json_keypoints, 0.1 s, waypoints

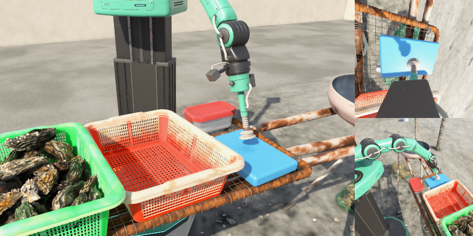R 419 538 68, 17 25 -95, 47 83 30, 40. Camera 1137 578 449, -86 -29 -42, -32 95 0
{"arm": {"points": [399.2, 508.3, 182.5, 405.1, 512.9, 59.0, 433.6, 562.7, 76.8]}}

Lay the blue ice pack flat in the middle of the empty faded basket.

{"arm": {"points": [395.2, 508.6, 154.4, 410.6, 529.7, 36.8, 420.1, 546.2, 42.7]}}
